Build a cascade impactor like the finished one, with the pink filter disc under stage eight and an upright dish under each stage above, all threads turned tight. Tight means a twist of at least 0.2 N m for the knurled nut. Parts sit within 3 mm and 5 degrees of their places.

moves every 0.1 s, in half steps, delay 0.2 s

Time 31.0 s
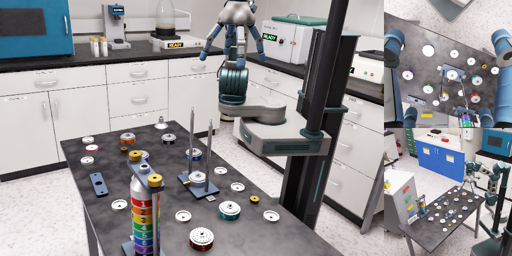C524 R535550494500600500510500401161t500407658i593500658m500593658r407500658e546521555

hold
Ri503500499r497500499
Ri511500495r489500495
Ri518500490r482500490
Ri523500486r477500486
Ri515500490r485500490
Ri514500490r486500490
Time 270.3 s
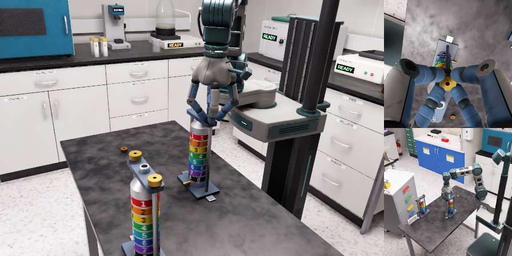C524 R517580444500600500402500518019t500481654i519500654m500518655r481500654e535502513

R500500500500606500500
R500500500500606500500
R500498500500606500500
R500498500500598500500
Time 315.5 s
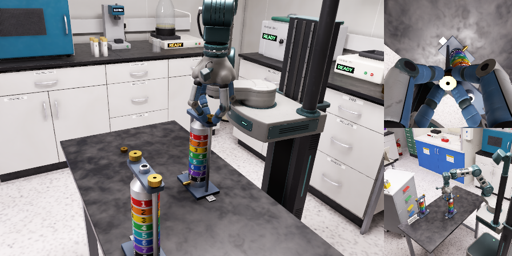C524 R517580444500600500440500580023t500479655i521500656m500521656r479500655e526511516

R500500500500392500500i499500499e498508501
R500500500500392500500t500501499
R498500501500392500500m500498499r502500499
R500500500500390500500i498500499
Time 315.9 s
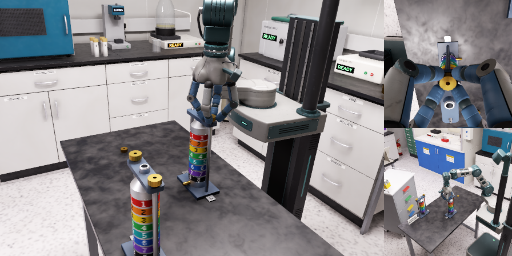C524 R517580444500600500401500513024t500479655i521500656m500521656r479500655e526511516

R500500500500390500500
R498500501500392500500m500498499r502500499
R500500500500392500500
R500500500500392500500r502500499
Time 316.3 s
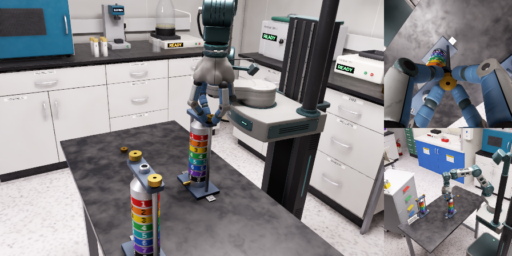C524 R517580444500600500422500437023t500479654i521500656m500521656r479500655e526511516

R500500500500392500500t500502500i497500499e497510497
R500500500501392502500m500497499
R498500501501398502500t500502499m500497498r503500499
R500500500500436500500
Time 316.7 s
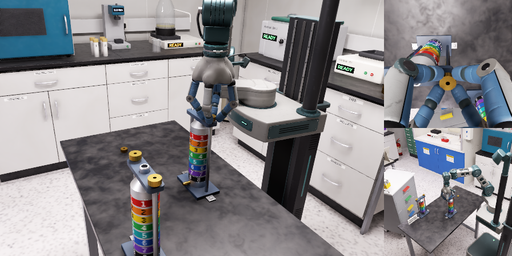C524 R517580444500600500491500400023t500479655i521500656m500521655r479500655e526512516

R498500501500476500500
hold
hold
R500500500500506500500t500498502m500498500r502500500
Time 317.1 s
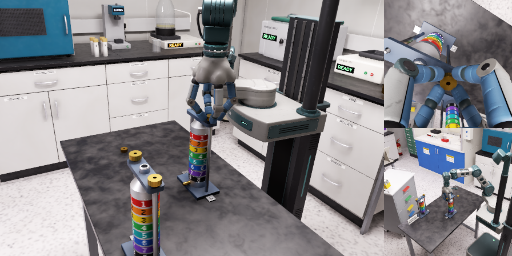C524 R517580444500600500520500402023t500479654i521500656m500521655r480500655e526512516

R500500500500510500500t500506497i484500492m500485493r515500493
R500500500500516500500t500516492i472500483m500473484r527500484
R498500501500528500500t500519489i468500479m500470480r531500480
R500498503500560500500t500517491
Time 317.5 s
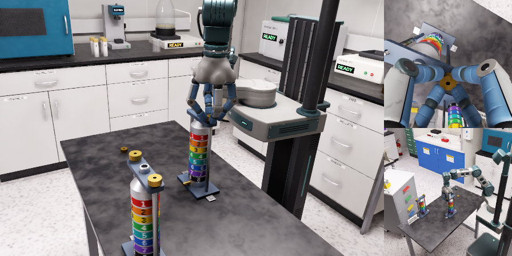C524 R517580444500600500513500401020t500480654i520500655m500519655r481500655e526512516

R500498503500592500500
R498498501500608500500
R500498500500612500500
R500498500500614500500
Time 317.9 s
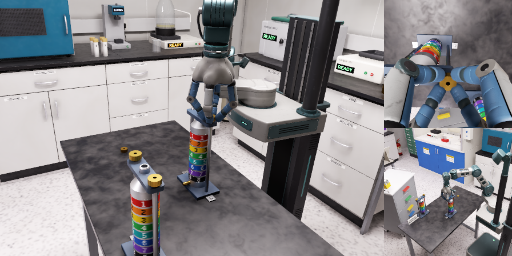C524 R517580444500600500456500410019t500481654i519500655m500518654r482500655e526511516

R500498500500612500500
R500498500499610498500e496506501
R500498500499610498500
R500498500500612500500
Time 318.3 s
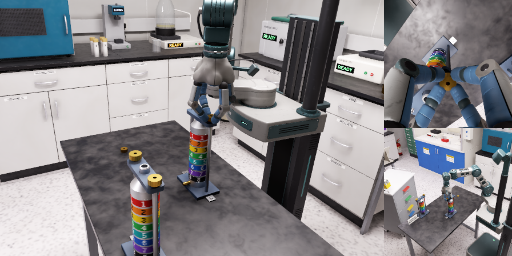C524 R517580444500600500404500472019t500480654i519500655m500518654r481500655e526511516

R500498500500612500500
R500498500500612500500
R500498500500610500500
R500498500500610500500e498504501
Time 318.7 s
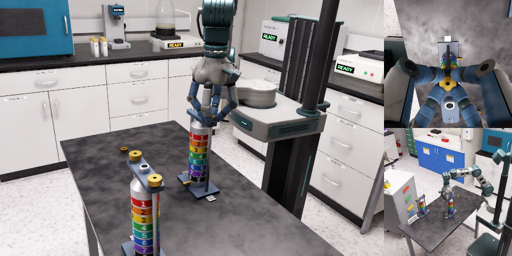C524 R517580444500600500415500552019t500481654i519500655m500518654r481500655e526511516

R500498500498604501500
R500498500498566501500
R500498500500524500500
hold
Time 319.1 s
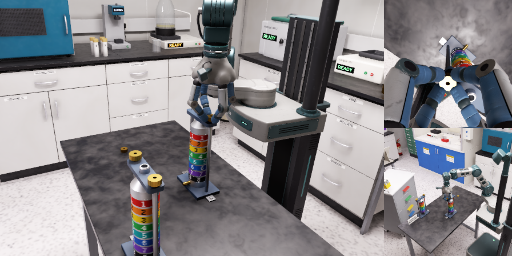C524 R517580444500600500467500594019t500481654i519500655m500518654r481500655e526511516

hold
R500498500500496500500t500512494i476500486m500478487r523500486
R499498498500492500500t500504498i491500496m500492496r508500496
R499498498500478500500t500499500i501500500m500501500r499500500
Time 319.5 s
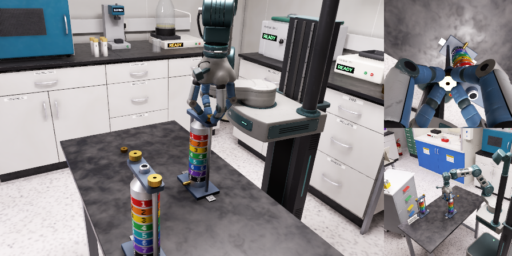C524 R517580444500600500467500595019t500480654i519500655m500518654r481500655e526511516

R500498500500462500500
R500498500500432500500
R500500500500406500500m500498499
R498500501500394500500t500502499i498500499r502500499
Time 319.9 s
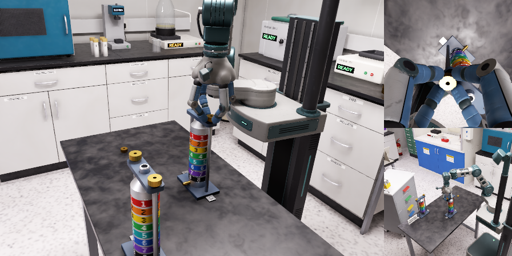C524 R517580444500600500441500581024t500479654i521500656m500521655r479500655e526511516

R498500501500392500500
R500500500500392500500m500497499r503500499
R500500500500392500500i497500499e500504503
R500500500500390500500r503500499
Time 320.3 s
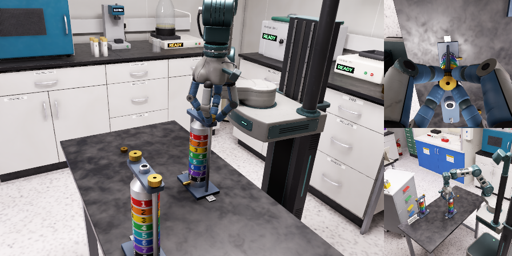C524 R517580444500600500401500515023t500479654i521500655m500521655r479500655e526511516

R500500500500390500500m500496499r504500499
R500500500500392500500t500503499m500496498
R500500500500392500500i496500498
R500500500500392500500m500496498r504500498e498508501
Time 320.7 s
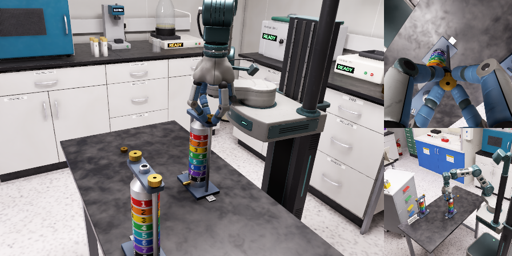C524 R517580444500600500421500439023t500479654i521500655m500520655r480500655e526511516

R500500500500392500500
R498500501500392500500t500503499m500495498
R500500500501398502500i495500498r504500498
R500500500501436502500
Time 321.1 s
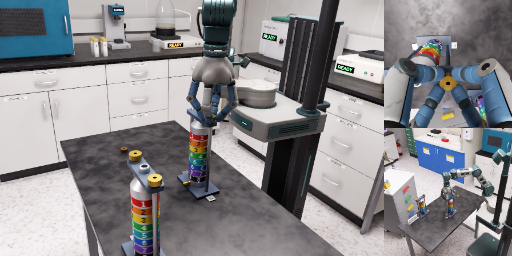C524 R517580444500600499489499401022t500479654i521500655m500520655r480500655e526512516

R500500500500476500500t500503499
Rr505500498
Ri495500498m500494498
Rt500499501i496500499m500497499r503500499
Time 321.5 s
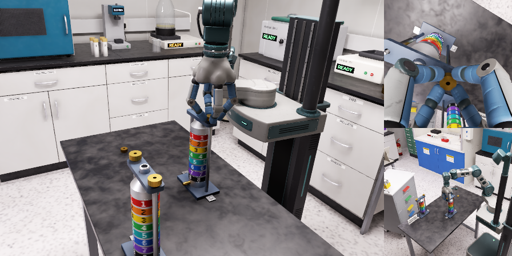C524 R517580444500600500518500402022t500479654i521500655m500520655r480500655e526512516

R498500501500504500500t500507497i484500492m500485492r515500492
R498500501500508500500t500516492i472500484m500473484r527500484
R498500501500516500500t500519490i468500480m500469480r531500480
R498500501500528500500t500517490
R498498501500560500500
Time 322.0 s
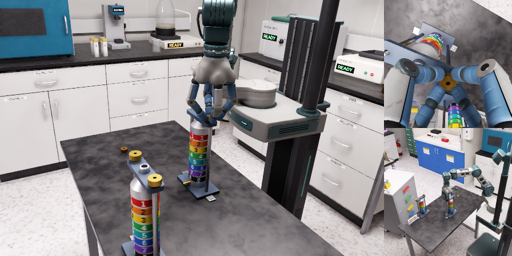C524 R517580444500600500514500401019t500481654i519500655m500519655r481500655e526512516

R500498500500594500500
R500500500500610500500
R498498501500612500500e499506498
R500498500500610500500
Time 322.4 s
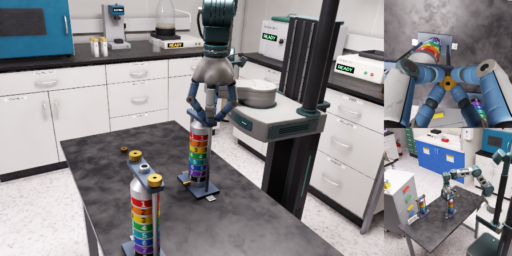C524 R517580444500600500463500407019t500481654i519500655m500518654r482500655e526511516

R500498500500610500500
R500498500500612500500
R500498500500612500500
R500498500499610498500
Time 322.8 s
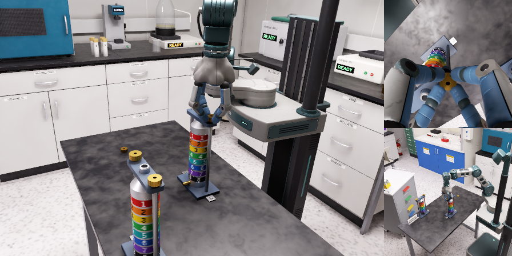C524 R517580444500600500407500464019t500481654i519500655m500518654r481500655e526512516

R500498500500610500500
R500498500500612500500
R500498500500612500500
R500498500498610501500
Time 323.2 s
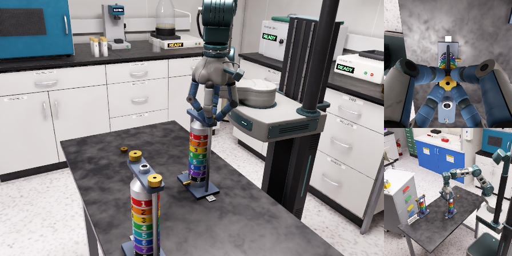C524 R517580444500600500410500544019t500481654i519500655m500518654r481500655e526511516

R500498500500604500500e498506501
R500498500500566500500
R498498501500524500500
hold
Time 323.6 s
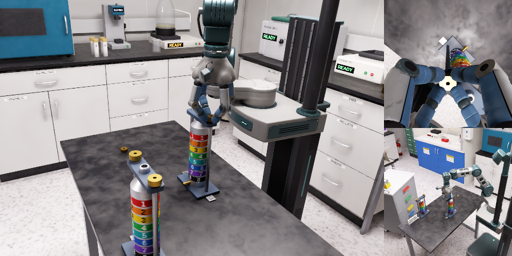C524 R517580444500600500466500594019t500481654i519500655m500518655r481500655e526511516

hold
hold
hold
R500498500500496500500t500509496i484500491m500484492r516500492
R500498500500492500500t500500501i499500500m500499500r499500500
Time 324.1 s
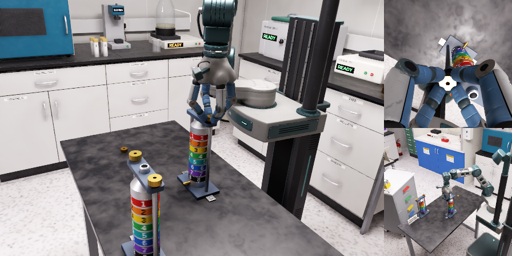C524 R517580444500600500470500595019t500481654i519500655m500518655r481500655e526511516

R500498500500480500500t500499500i501500500m500501500
R500500500500462500500
R500500500500432500500m500499499
R500500500500406500500
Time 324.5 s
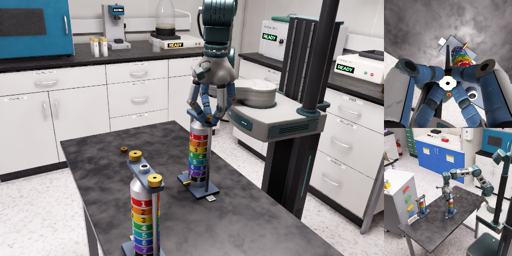C524 R517580444500600500459500591023t500479655i521500656m500521656r479500656e526511516

R500500500500394500500i498500499m500498499r502500499
R500500500500392500500t500502499
R500500500500390500500
R500500500500390500500i497500499m500497499r503500499
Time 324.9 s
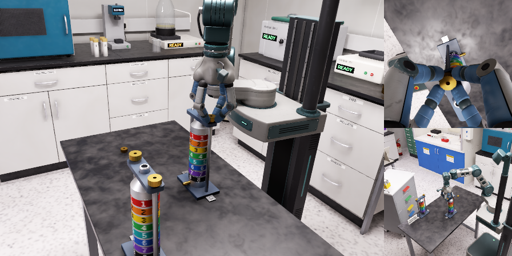C524 R517580444500600500411500545023t500479654i521500656m500521655r479500655e526511516

R500500500500392500500t500502499e498508501
R498500501500392500500
R498500501500390500500t500503499m500497498
R500500500502392499500r503500499
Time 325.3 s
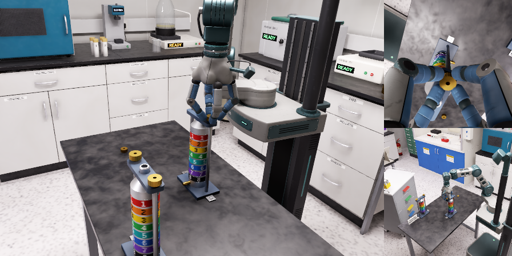C524 R517580444500600500406500467023t500479654i521500656m500520655r479500655e526512516

R500500500502392499500i496500498m500496498
R500500500500392500500
R500500500500392500500r504500498
R500500500500398500500
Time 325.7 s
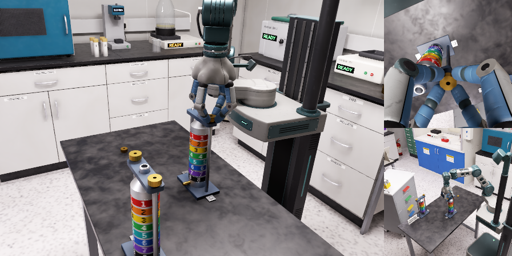C524 R517580444500600500459500409022t500479654i521500656m500520655r480500655e526511516

R500500500500436500500t500503499i496500498m500495498
R498500501500476500500
Ri495500498
hold
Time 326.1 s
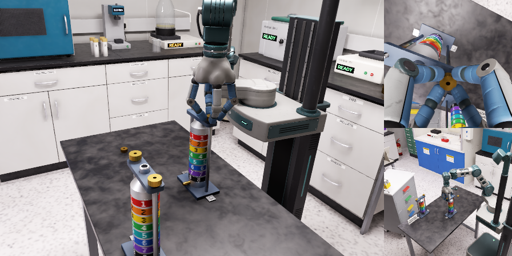C524 R517580444500600500516500401022t500479654i521500655m500520655r480500655e526511516

Rt500498501i497500499m500498500r502500500
R500500500500504500500t500507497i484500492m500485493r515500493e500508503
R500500500500508500500t500515492i472500483m500473484r527500484
R500500503500516500500t500519489i468500479m500470480r531500479
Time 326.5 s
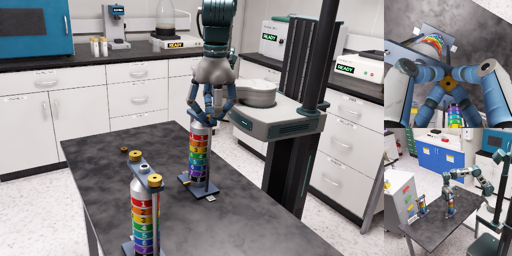C524 R517580444500600500516500401022t500479655i520500655m500520655r480500655e526512516

R500500503500530500500t500517490i469500480r530500480
R500498503500562500500m500471481
R500498500500592500500
R500498500500608500500
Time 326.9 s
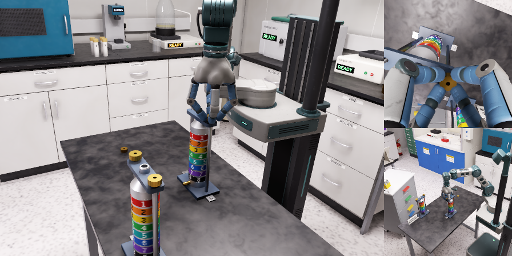C524 R517580444500600500490500400019t500481654i519500655m500519655r482500655e526512516

R500498500500612500500
R500498500500612500500e500502500
R500498500500612500500
R500498500500610500500
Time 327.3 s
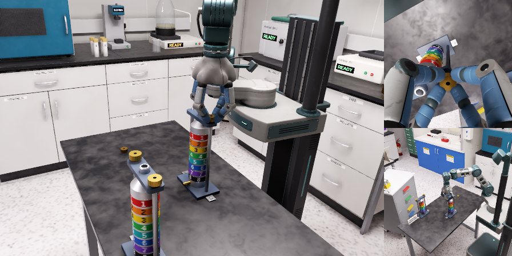C524 R517580444500600500421500439019t500481654i519500655m500518655r481500655e526511516

R500498500500610500500
R500498500500612500500
R500498500500612500500
R500498500500610500500
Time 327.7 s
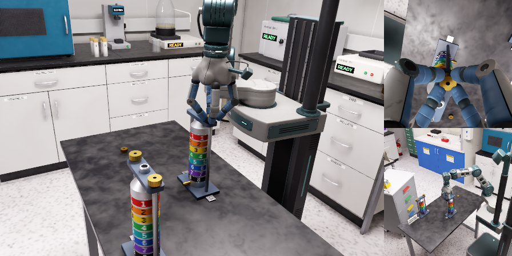C524 R517580444500600500401500517019t500481654i519500655m500518655r481500655e526511516

R500498500499610498500e495506504
R500498500500612500500
R500498500500604500500
R500498500500566500500
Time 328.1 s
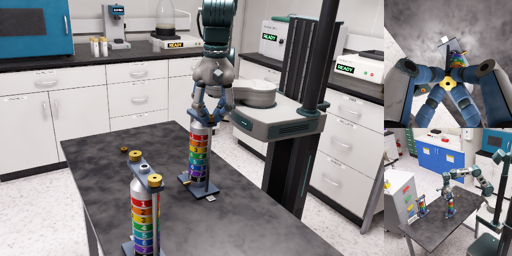C524 R517580444500600500445500584019t500481654i519500655m500518655r481500655e526511516

hold
hold
hold
Rt500508496i484500491m500484491r516500491
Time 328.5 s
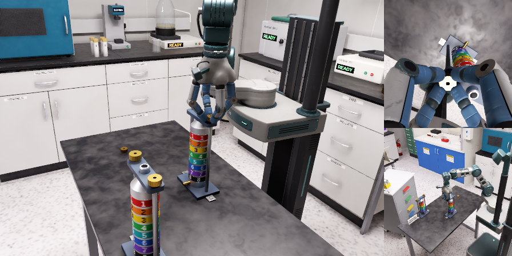C524 R517580444500600500471500596019t500480654i519500655m500519655r481500655e526511516

Rt500501500i499500500m500499500r500500499
Rt500498500i502500500m500502500r498500500
Rt500497500i503500500m500503500r497500500
Rr499500500
hold
Rt500501500
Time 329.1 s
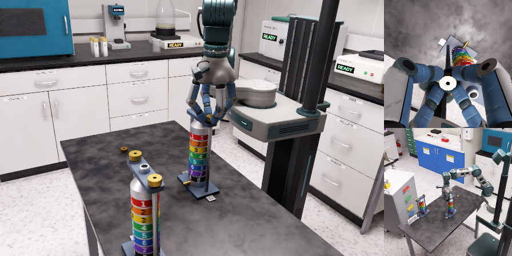C524 R517580444500600500471500596025t500478654i523500655m500522655r478500655e526511516

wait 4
R498502501
hold
hold
hold
Rt500492501i508500501m500508501r491500501
Rt500488503i510500502m500510502r490500502
Rt500489503i510500502m500510502r490500502
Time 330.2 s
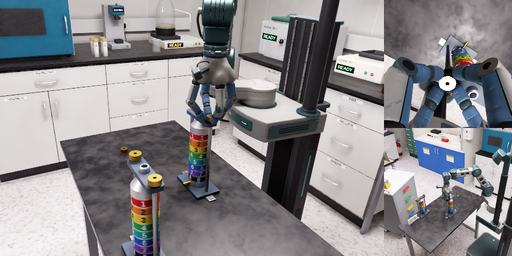C524 R517580444500600500471500596026t500478654i523500655m500522655r478500655e526511516

Rr494500501
Rm500504501
Ri502500500r498500500
Rm500503501
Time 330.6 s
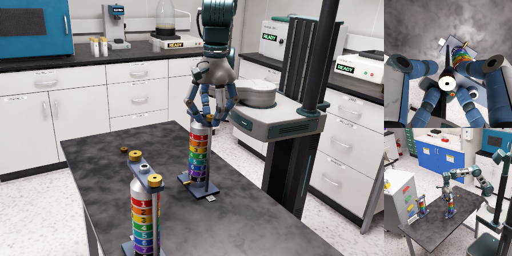C524 R517580444500600500471500596047t500466657i533500657m500532657r467500657e526511516

hold
Rm500503501
Rm500503501
hold
Rt500505500i496500500m500497500r504500500
Rm500496500
R500500500500498500500i496500500r504500500
R500500500500494500500t500505498i491500497m500491497r508500497
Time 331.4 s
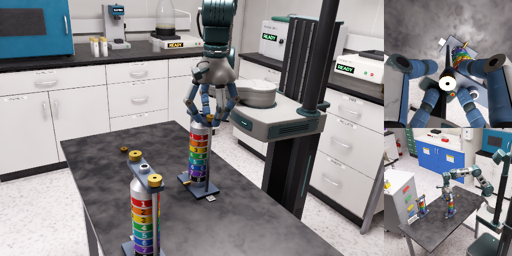C524 R517580444500600500471500596046t500468657i533500657m500532657r468500657e526511516

R500500500500484500500t500501500i499500500m500499500r501500500
R500500500500472500500t500499501i500500501
R500500500500448500500t500498501
R500500500500416500500
